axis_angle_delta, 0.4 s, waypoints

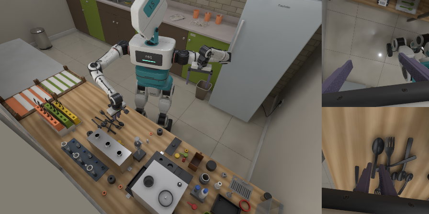R 499 -152 51, -13 -24 -96, 89 -46 0, 20. L 200 380 264, 0 0 -100, 0 -100 0, 128. Base. Camera 1148 314 1016, -65 -13 -75, -24 97 4

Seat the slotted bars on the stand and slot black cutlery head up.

right position: 0.0 0.1 -2.4; rotation: 0.29 -0.81 0.51 0.7
left position: 0.0 0.0 0.0
base: 0.0 0.0 0.0
